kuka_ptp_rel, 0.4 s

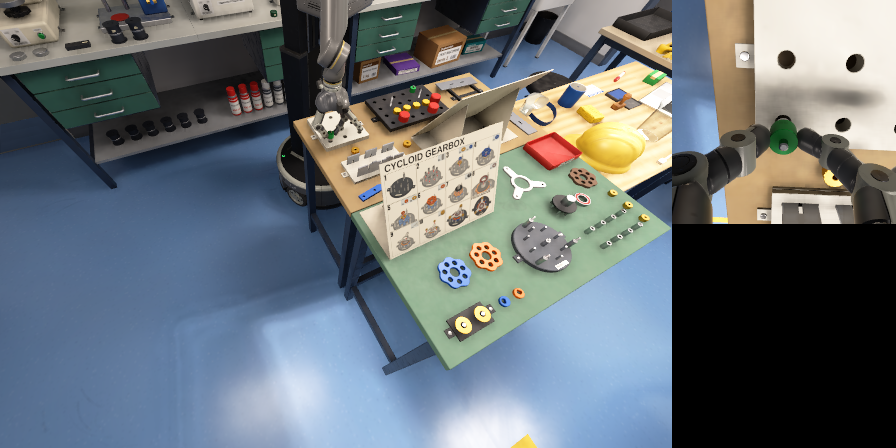R joints 54 47 1 111 -9 25 -120, 353 -398 886, 0 0 -100, 46 89 0, 20, tips 0 -23 176, 30 110 168, 0 20 178, -30 110 169. Torso joints 891. Base. Camera 852 -1098 1588, -29 45 -84, 81 59 4

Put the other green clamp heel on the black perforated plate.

PTP_REL {A1 -6.57, A2 -8.07, A3 -0.19, A4 10.87, A5 1.38, A6 -3.44, A7 6.96}
GRIP(5.9)
SET_index({index_x 0.0, index_y -9.8, index_z 5.5})
SET_ring({ring_x 0.0, ring_y -6.7, ring_z 3.7})
